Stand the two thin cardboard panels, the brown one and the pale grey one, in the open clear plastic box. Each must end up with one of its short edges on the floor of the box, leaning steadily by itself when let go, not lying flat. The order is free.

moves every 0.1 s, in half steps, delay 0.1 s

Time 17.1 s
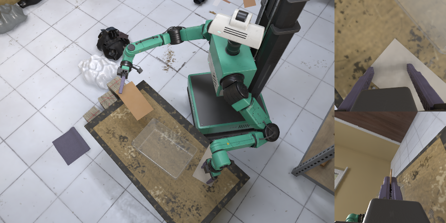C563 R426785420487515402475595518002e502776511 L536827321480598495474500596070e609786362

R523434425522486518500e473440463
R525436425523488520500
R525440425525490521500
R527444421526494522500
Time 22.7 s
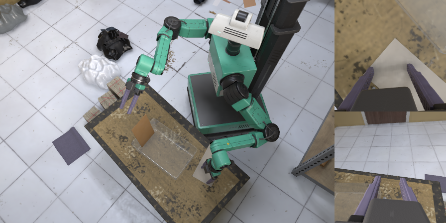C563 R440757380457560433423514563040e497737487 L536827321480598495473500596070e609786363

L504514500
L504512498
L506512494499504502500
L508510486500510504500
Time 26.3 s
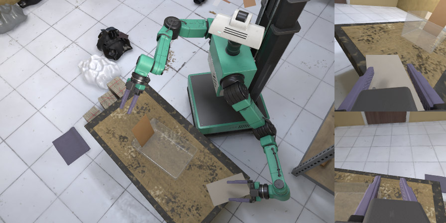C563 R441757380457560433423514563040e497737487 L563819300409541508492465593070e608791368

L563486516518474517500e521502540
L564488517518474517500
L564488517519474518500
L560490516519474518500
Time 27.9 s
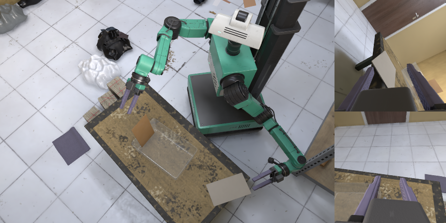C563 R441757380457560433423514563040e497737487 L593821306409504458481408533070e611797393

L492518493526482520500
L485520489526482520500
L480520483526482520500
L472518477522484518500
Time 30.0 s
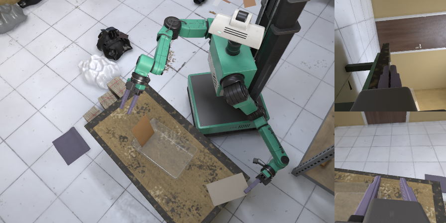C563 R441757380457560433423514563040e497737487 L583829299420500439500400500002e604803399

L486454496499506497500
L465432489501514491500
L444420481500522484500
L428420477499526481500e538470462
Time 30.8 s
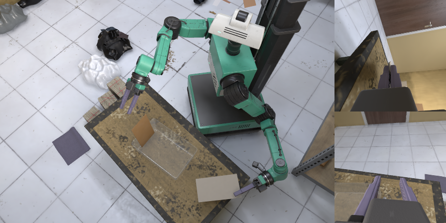C563 R441757380457560433423514563040e497737487 L563805292409517462481402503002e614795389

L426424476499524481500e501462415
L431418479498520480500e485470418
L436412486497518482500e474474422
L441410503495518481500e468478431
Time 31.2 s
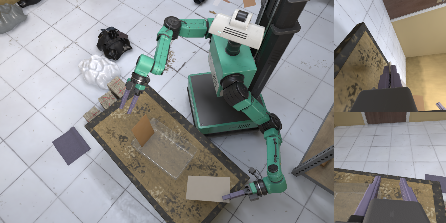C563 R441757380457560433423514563040e497737487 L547789286408532479466406507002e614786371

L443412518491518479500e471474439
L444424537487518474500e474474450
L445438551486520473500e476476458
L448452562487520471500
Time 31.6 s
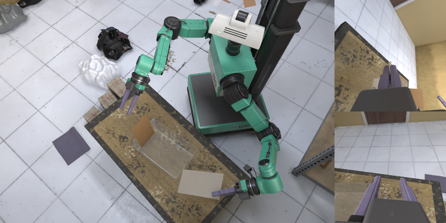C563 R440757380457560433423514563040e497737487 L535772289412547489452414518002e608781357

L450462566487522471500e477472464
L453468570487522471500e468478463
L453472570488522472500e468466460
L450476570488524472500
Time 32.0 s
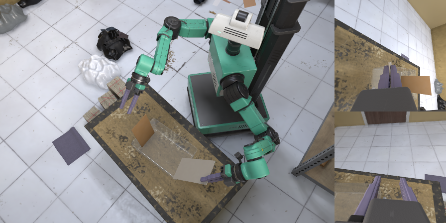C563 R440757380457560433423514563040e497737487 L524763303423564496439429535002e603775349

L449478568490524473500
L456482556492520477500
L465486540496514484500
L480492523498508492500
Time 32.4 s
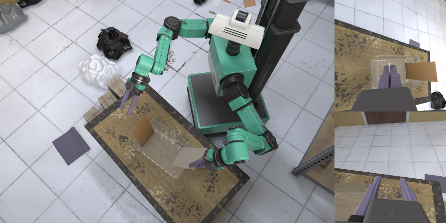C563 R440757380457560433423514563040e497737487 L513759316437578502433445550002e596766341

hold
hold
hold
L498502503496500495500
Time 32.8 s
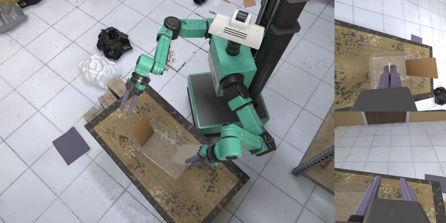C563 R441757380457560433423514563040e497737487 L511758319440580503433448552002e593763340

L492508507491500488500
L484520512483500481500
L480530514479500476500
L483544513477500473500e474488489
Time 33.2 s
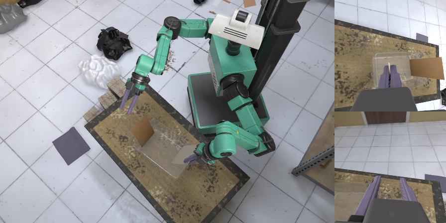C563 R440757380457560433423514563040e497737487 L509761320447585498429457556002e592761339

L484554512478500471500e471498490
L490572506480500475500e486506496
L496582502483500481500e501514503
L504574500490500490500e509524508
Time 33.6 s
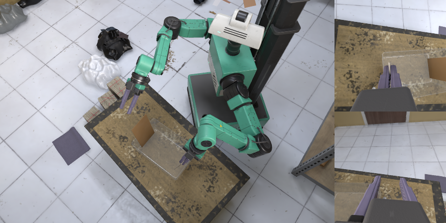C563 R440757380457560433423514563040e497737487 L505773322465592483423482561002e587760337

L505554499496500495500e509524508
L505530499499500497500
L504514500
L502504501
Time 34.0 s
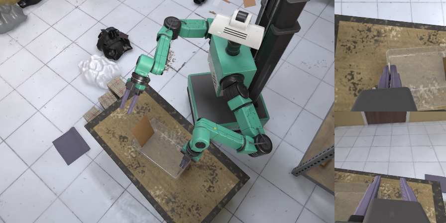C563 R440757380457560433423514563040e497737487 L506786322471593479422489561002e589764338

hold
hold
L502498501499500502538
hold
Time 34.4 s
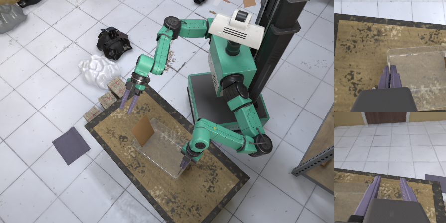C563 R440757380457560433423514563040e497737487 L506786322471593479422489561002e589764338

hold
hold
hold
hold
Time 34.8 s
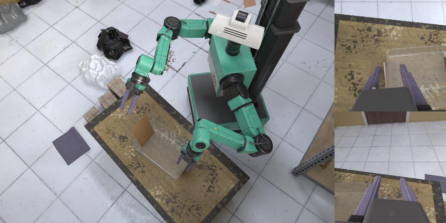C563 R440757380457560433423514563040e497737487 L506786322470593479422489561040e590765339

L502492501
L505484503
L508468507
L510450510
L503436506500500504500
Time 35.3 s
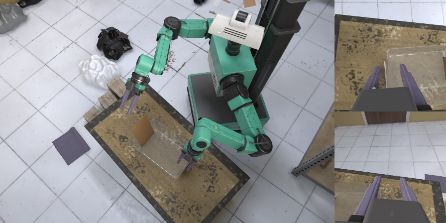C563 R440757380457560433423514563040e497737487 L507783322470593479422489561040e589764338

L485426498500500512500
L463428488501500519500
L441438478499498525500
L433456472498498527500
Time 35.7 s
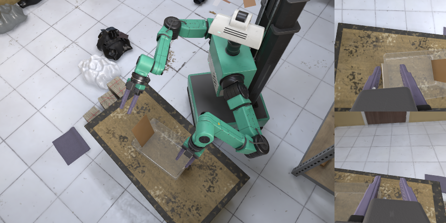C563 R440757380457560433423514563040e497737487 L503769322463591479423483561040e584761336

L435468472498500527500
L449478477499500522500
L463486483498500515500
L480492491
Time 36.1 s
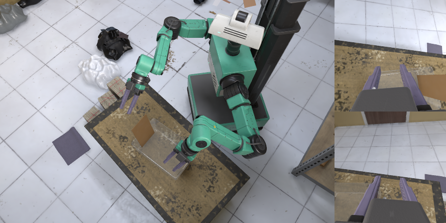C563 R440757380457560433423514563040e497737487 L490762316448583479427470561040e580757335

L493496496500500504500
hold
hold
hold
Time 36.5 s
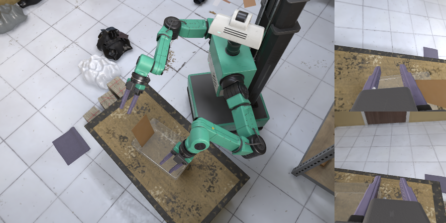C563 R441757380457560433423514563040e497737487 L488761315445581478428467561040e580757335

hold
hold
hold
hold
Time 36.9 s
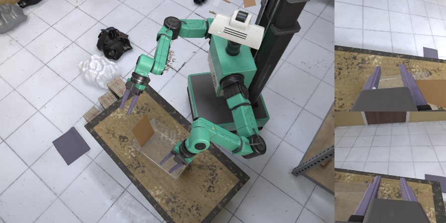C563 R440757380457560433423514563040e497737487 L488761315445581478428467561040e580757335

hold
hold
hold
hold
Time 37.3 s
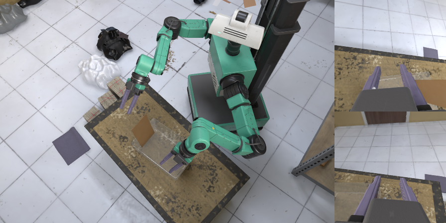C563 R440757380457560433423514563040e497737487 L488761315445581478428467561040e580757335

done
